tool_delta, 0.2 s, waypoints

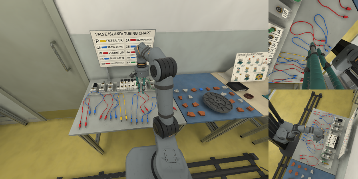R 62 499 506, 6 99 -16, 98 -8 -15, 28. Base. Head -5 44. Camera 631, 0 69 72, 100 0 0

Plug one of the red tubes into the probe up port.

R490505517489485494500
